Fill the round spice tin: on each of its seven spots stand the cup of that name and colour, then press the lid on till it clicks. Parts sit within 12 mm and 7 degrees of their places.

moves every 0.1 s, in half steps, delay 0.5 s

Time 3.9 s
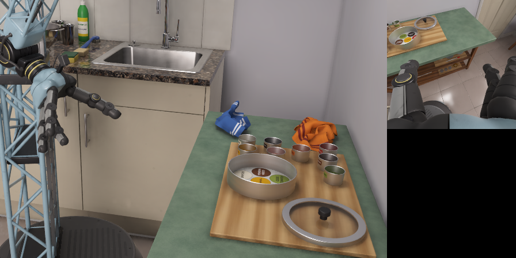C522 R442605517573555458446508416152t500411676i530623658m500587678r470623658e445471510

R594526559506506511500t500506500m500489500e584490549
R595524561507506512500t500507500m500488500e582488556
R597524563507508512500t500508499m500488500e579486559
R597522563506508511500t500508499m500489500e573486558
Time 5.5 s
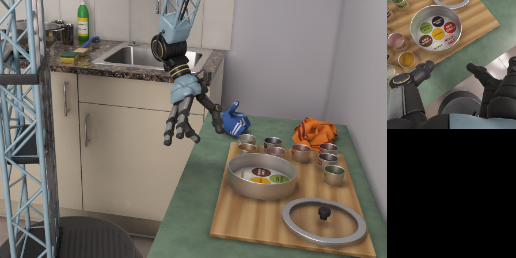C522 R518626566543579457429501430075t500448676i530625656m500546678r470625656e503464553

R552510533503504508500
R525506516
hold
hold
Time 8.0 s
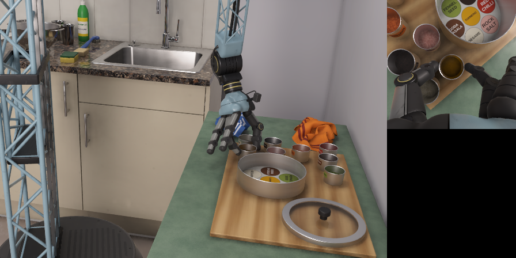C522 R550645588528587458421495438058t500459676i530624657m500541678r470624657e521476580

Rt500506499
Rt500506499
Rt500507499
R500496500
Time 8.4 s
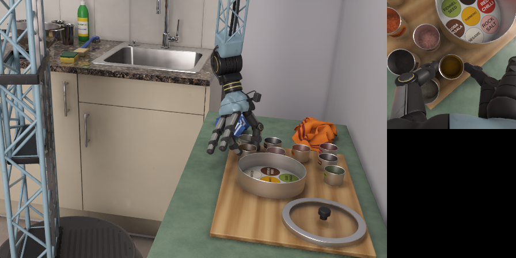C522 R550645588528587458421495438054t500460676i530624657m500538679r470624657e521476580

R500476500
R500450497
R503424488
R508416474
R519438446
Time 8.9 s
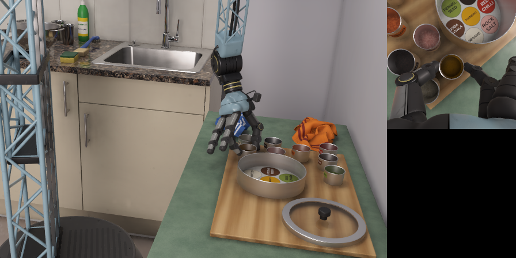C522 R550645588528587458421495438053t500461676i530624657m500538680r470624657e521476580

R529468421
R534492405e476484458
R534498402e476494455
R533504403
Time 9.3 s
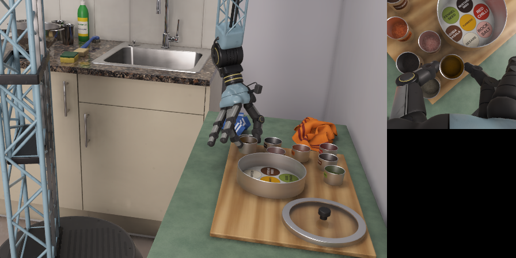C522 R550636587528587458421495438053t500462676i530624657m500539680r470624657e519468580

R532506406500500500500
R527512425
R520512443
R510508473
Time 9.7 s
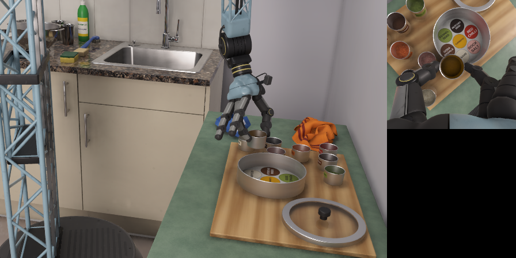C522 R554628576528587458421495438053t500462676i530624657m500539680r470624657e515458574

R503502490
hold
hold
R500520497
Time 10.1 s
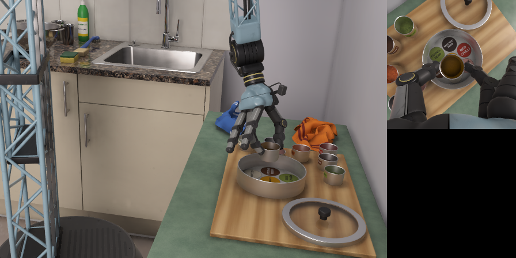C522 R562629554527587458421495438053t500462676i530624657m500539680r470624657e512459567

R502540496
R500552497
R500546500
R498536501
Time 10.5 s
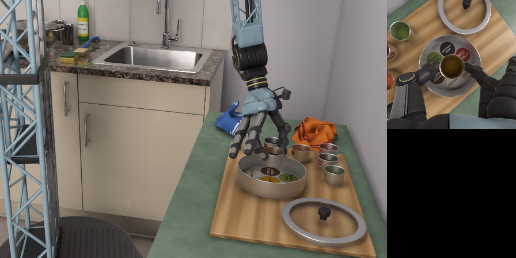C522 R563630551527587458421495438053t500462676i530624657m500539680r470624657e511461566

R498524501
R500516500
R498514501
R500510500
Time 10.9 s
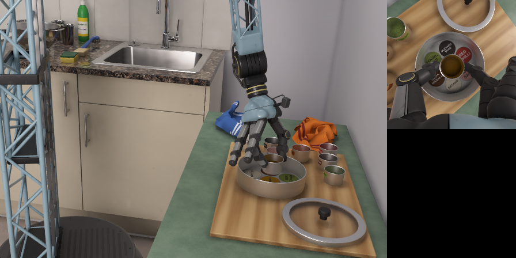C522 R564637550527587458421495438053t500462676i530624657m500539680r470624657e512467566

hold
R500500500
hold
Rt500492500m500507500
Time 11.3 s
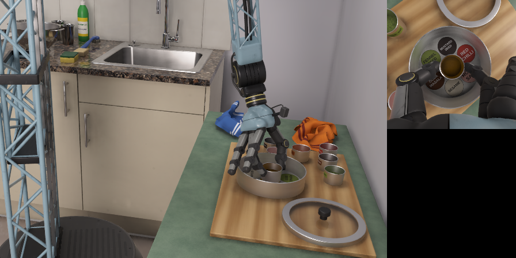C522 R563643550527587458421495438053t500462676i530624657m500539680r470624657e513473565

Rt500489500m500509501
Rt500488500
Rt500493500m500506499
Rt500499500
hold
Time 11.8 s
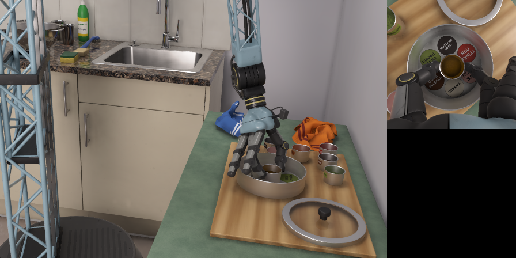C522 R563644550527587458421495438053t500462676i530624657m500539680r470624657e513474565

Rt500502500m500500499
Rm500500499
hold
hold
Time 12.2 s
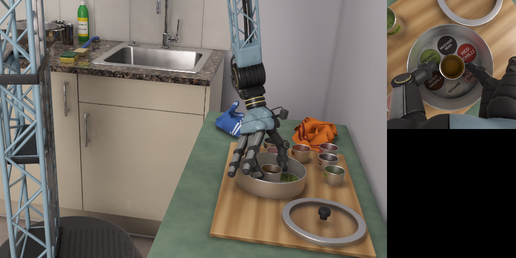C522 R563644550527587458421495438073t500451676i530624657m500548680r470624657e513474565

R501488502
R500476503500496500500
R501472504501486502500
R499478508505476504500
R503480510505468504500
R502482513505464504500
R503484518504462505500
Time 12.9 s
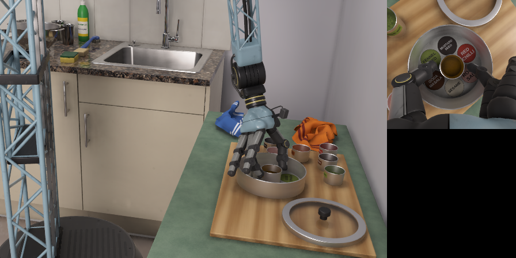C522 R564643550528587458422495438072t500453676i530624657m500548678r470624657e513474565

R506484518504462505500
R506490521505462506500
R507492522505462506500
R508494524504462505500
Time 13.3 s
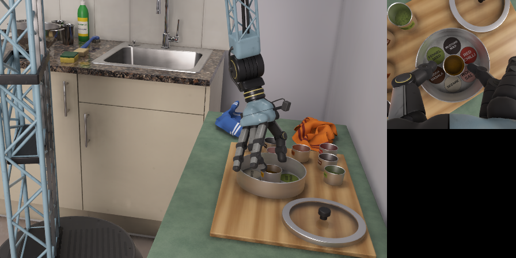C522 R564639552532588465432495427072t500453676i530624657m500548678r470624657e511467563

R506496525504462505500
R506498525502462506500
R507498522502464506500
R508500524502464506500
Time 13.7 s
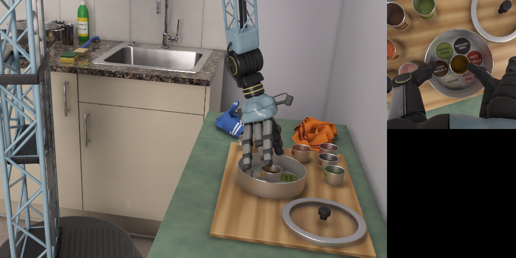C522 R565636556537590478457495410072t500453676i530624657m500548678r470624657e508463561

R508500524500462507500
R508500524500462507500
R509498526500462507500
R508500524500462507500
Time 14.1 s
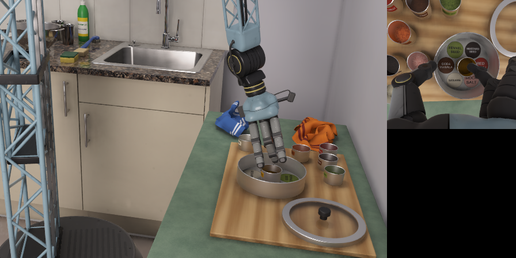C522 R566635562538592489483495402072t500453676i530624657m500548678r470624657e507461559

R508500524500462507500
R508502524499462506500
R508502524499462506500
R506502525498464507500
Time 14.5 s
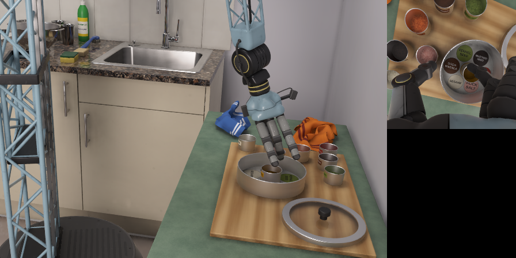C522 R568635567535594499510495401072t500453676i530624657m500548678r470624657e508461561

R509502526496464505500
R510502527496462505500
R508504524496462505500
R507504522496462505500
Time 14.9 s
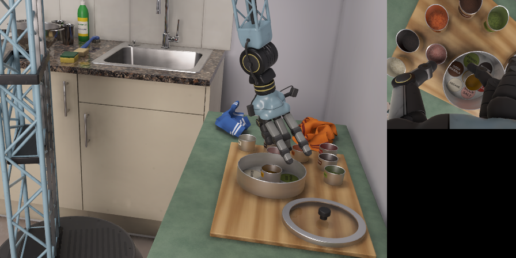C522 R570635572530595507538495407072t500453676i530624657m500548678r470624657e509461562

R506506525496464505500
R508506521495470504500
R506504515497478502500
R503502508498488501500
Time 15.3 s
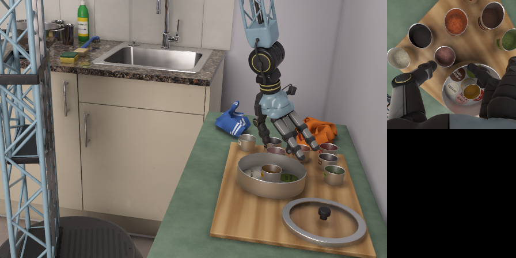C522 R571636577523597512561495421072t500453676i530624657m500548678r470624657e511462566

hold
hold
R498518504t500498500m500498500
R498536507
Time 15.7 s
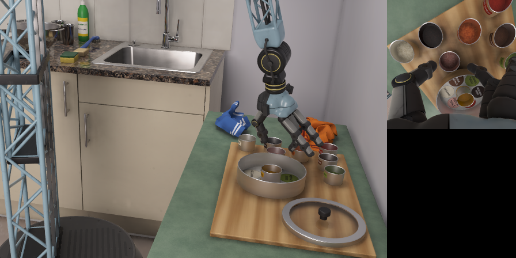C522 R572637582517598514578495438072t500453676i530624657m500548678r470624657e514464569

R498540507
R501528502
R500516500500498500500
hold
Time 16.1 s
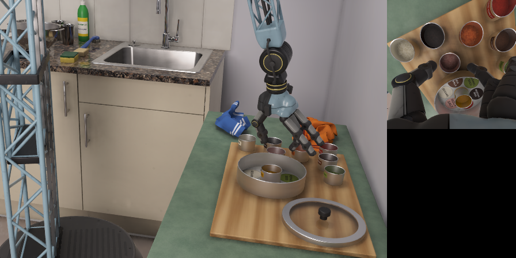C522 R573637583516598514580495441072t500453676i530624657m500548678r470624657e514464570

hold
hold
Rt500510500m500493500
hold
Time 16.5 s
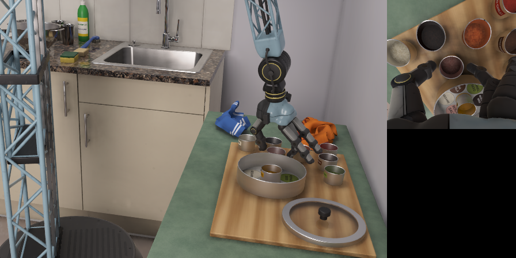C522 R573645584516598514580495441072t500452676i530624657m500547678r470624657e516471571

Rm500494500
Rm500494500
Rm500494500
Rm500494500
Rt500502500m500494500
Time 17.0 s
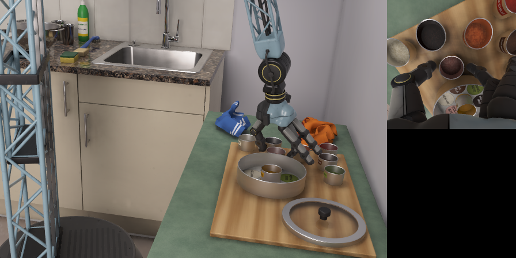C522 R573645584516598514581495441069t500453676i530624657m500546678r470624657e516471571

Rm500494500
Rt500504500
Rt500505499
Rt500506499
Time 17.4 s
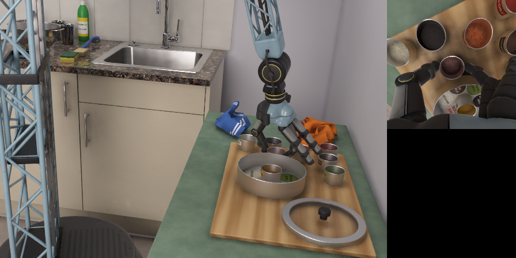C522 R573645584516598514581495441055t500460676i530624657m500539678r470624657e516471571

Rt500507498
R500494500
R500470500
R499440498500502500500
R491414484500510500500
R481410464500520500500
R467438435500528500500
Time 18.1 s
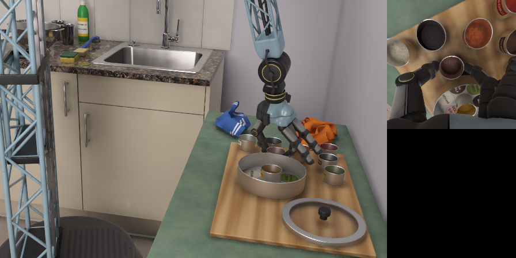C522 R573645584516598514581495441053t500461676i530624657m500537679r470624657e516471571

R451474412501532502500
R442496399501534502500
R443500398500534500500
R443504400500532500500
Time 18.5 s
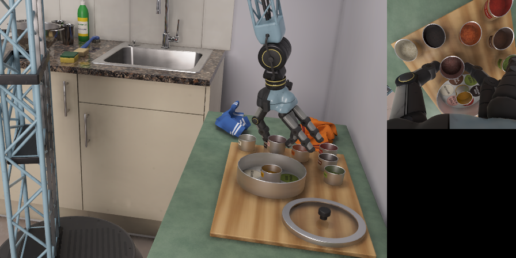C522 R571632582517598513578495437053t500462675i530624657m500538680r470624657e514461571

R445510404500532500500
R455516416500528500500
R466520438500522500500
R482514469
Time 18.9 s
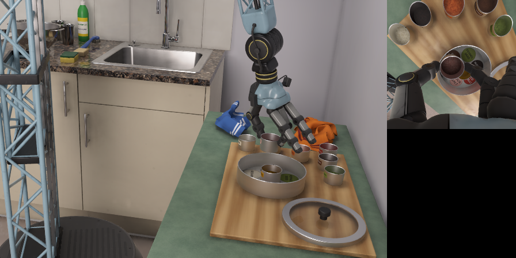C522 R562626563519598509562495421053t500462675i530624657m500538680r470624657e506452562

R493506490
hold
hold
R500518503
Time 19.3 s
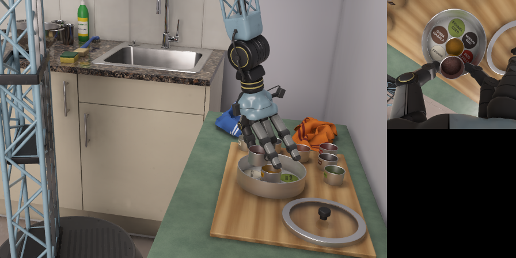C522 R552629545521598505544495410053t500462675i530624657m500538680r470624657e498453550

R501540504500498500500
R501552504
R501548502
R500536500
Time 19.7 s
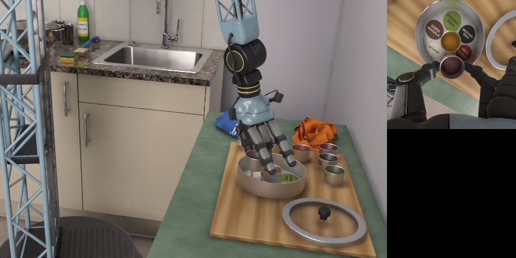C522 R550630542521598505541495409053t500462675i530624657m500538680r470624657e496454548

R498524501
R500516500
R498514501
R500508500
